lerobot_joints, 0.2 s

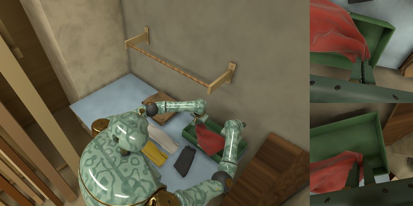R joints 76 16 -49 61 85 -116 -115, 658 -175 171, 26 2 -96, 7 -100 0, 11. L joints 86 3 -71 53 93 -108 -95, 640 49 172, 26 4 -96, -8 100 2, 4. Torso joints 350. Base. Camera -87 -389 1158, 44 56 -70, 77 -64 -2
{"right_j1.pos": 75.7, "right_j2.pos": 15.7, "right_j3.pos": -48.6, "right_j4.pos": 60.6, "right_j5.pos": 85.2, "right_j6.pos": -115.8, "right_j7.pos": -115.4, "right_grip.pos": 10, "left_j1.pos": 86.0, "left_j2.pos": 3.1, "left_j3.pos": -71.3, "left_j4.pos": 53.0, "left_j5.pos": 92.6, "left_j6.pos": -108.2, "left_j7.pos": -94.6, "left_grip.pos": 3, "t1.pos": 350.3, "forward.pos": 0.0, "left.pos": 0.0, "turn_left.pos": 0.0}

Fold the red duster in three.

{"right_j1.pos": 75.7, "right_j2.pos": 14.3, "right_j3.pos": -48.9, "right_j4.pos": 55.9, "right_j5.pos": 81.4, "right_j6.pos": -110.9, "right_j7.pos": -120.3, "right_grip.pos": 6, "left_j1.pos": 85.4, "left_j2.pos": 0.4, "left_j3.pos": -71.3, "left_j4.pos": 46.6, "left_j5.pos": 89.2, "left_j6.pos": -103.6, "left_j7.pos": -99.7, "left_grip.pos": 5, "t1.pos": 350.2, "forward.pos": 0.0, "left.pos": 0.0, "turn_left.pos": 0.0}
